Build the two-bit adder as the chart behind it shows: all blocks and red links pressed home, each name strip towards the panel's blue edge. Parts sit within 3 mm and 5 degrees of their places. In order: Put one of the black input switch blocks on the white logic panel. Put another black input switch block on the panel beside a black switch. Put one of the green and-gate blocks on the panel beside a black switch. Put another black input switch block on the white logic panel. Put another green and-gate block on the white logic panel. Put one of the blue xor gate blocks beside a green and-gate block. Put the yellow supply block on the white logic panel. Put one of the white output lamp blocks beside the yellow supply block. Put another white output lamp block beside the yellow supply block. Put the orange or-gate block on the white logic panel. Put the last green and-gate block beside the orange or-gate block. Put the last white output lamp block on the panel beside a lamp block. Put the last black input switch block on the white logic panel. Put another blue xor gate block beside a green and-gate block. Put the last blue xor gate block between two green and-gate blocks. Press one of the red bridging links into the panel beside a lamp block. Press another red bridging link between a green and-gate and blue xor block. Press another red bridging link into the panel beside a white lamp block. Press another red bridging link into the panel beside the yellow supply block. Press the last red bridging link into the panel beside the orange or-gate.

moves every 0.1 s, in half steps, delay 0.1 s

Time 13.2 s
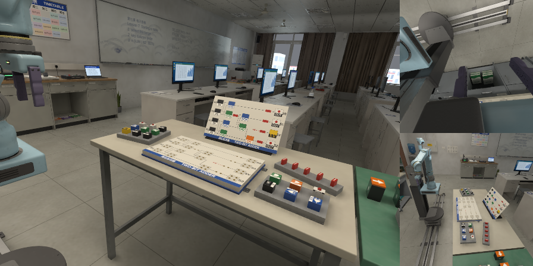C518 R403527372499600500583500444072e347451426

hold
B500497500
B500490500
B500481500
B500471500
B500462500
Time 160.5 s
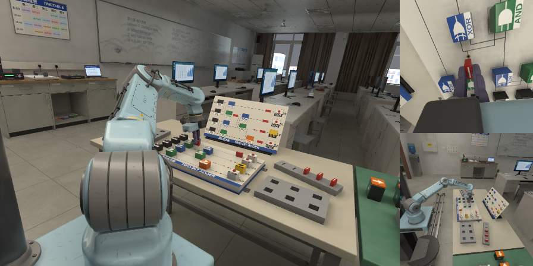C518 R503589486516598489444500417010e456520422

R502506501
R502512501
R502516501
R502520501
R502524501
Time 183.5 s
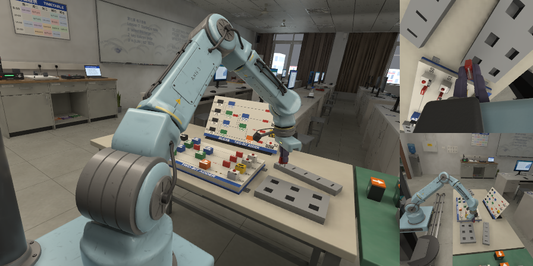C518 R574578429519598502505501400010e501485400

R387502509498538499500
R390500508497538501500
R389502510499536502500
R392506509500536500500e398506509
R390510508500538500500e396514508
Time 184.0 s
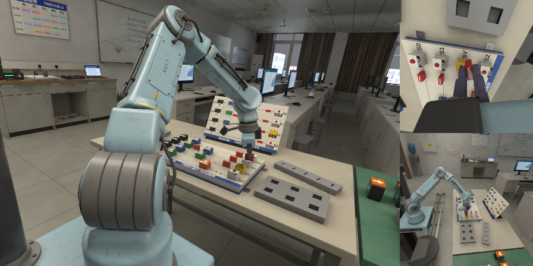C518 R544579431518598495470501404010e473483404

R398524509500536500500
R413536507500534500500
R443544507499528502500
R472542501499518502500
R492526499500508500500
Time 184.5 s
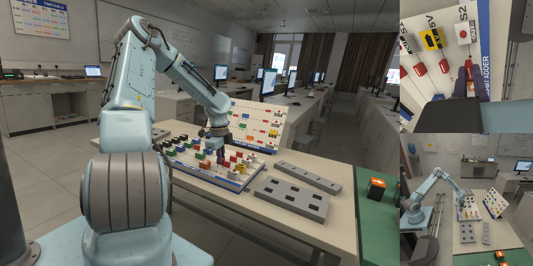C518 R525588433516598490445500416010e457491408

hold
hold
hold
R502504501
R501508503
R501514503
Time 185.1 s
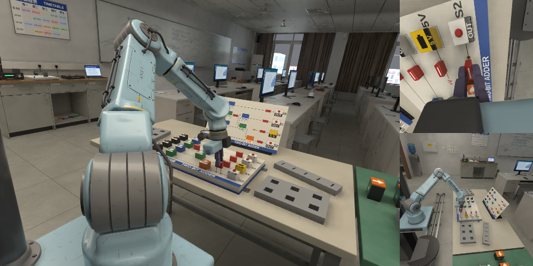C518 R525590433516598490444501417010e457492408

R500518500
R501524498
R500528500
R499524502
R499518502
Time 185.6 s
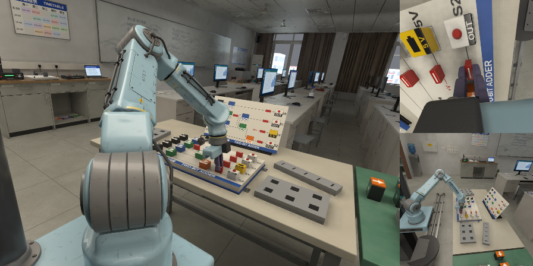C518 R525594433516598490444501417010e458495410

R499508502
R499496502
R499494502
hold
hold
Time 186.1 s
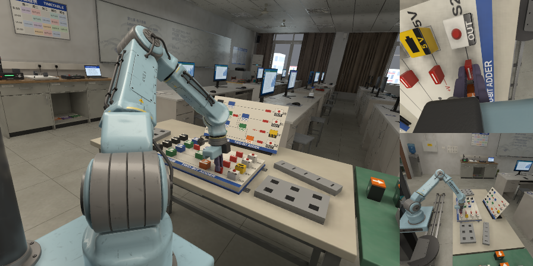C518 R525594433516598489444500417010e458494410

R499494502501500498515
hold
hold
hold
hold
hold
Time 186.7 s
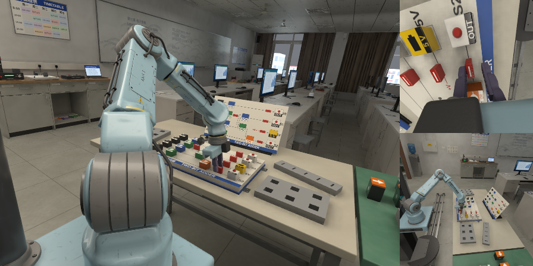C518 R524594433517598490444501417026e457494410

R502490501
R503474503
R501452503
R500432500
R501424498499500502534
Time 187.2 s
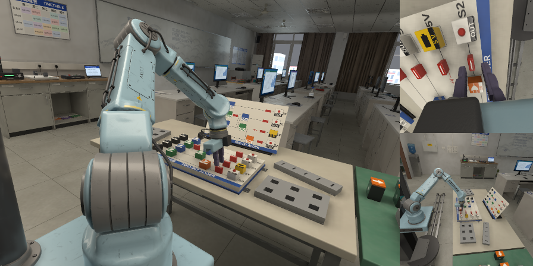C518 R525584434517598490444501417025e456489406

R500424500
R500436500
R500454500e490484484
R502474501
hold
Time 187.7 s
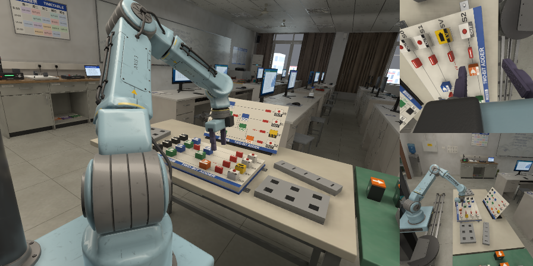C518 R525569434517598490444501417059e455482400

R500498500
hold
hold
hold
hold
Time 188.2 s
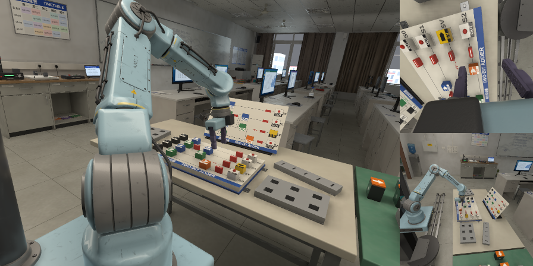C518 R525568434517598490444501417059e455482400

hold
hold
hold
hold
hold
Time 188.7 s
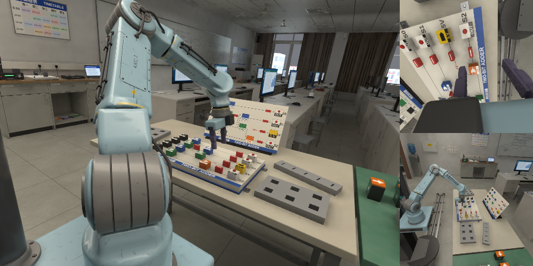C518 R525569434517598490444501417059e455482400

done
